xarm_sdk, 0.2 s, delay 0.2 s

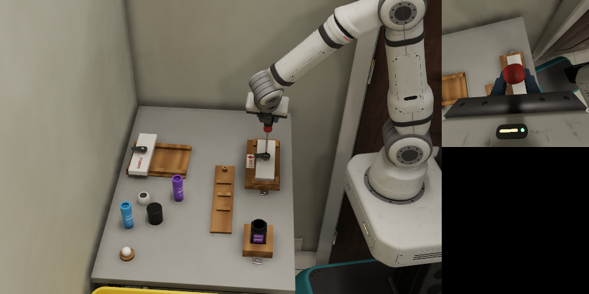R 380 -203 208, -18 -49 -86, -94 35 0, 33. Camera 695 1016 1262, -11 -72 -68, -99 14 0
arm.set_servo_cartesian([379.5, -202.9, 208.0, 180.0, -31.1, -110.2])
arm.set_gripper_position(253)

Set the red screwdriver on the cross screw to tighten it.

arm.set_servo_cartesian([380.7, -203.3, 205.8, 180.4, -31.0, -120.7])
arm.set_gripper_position(3)
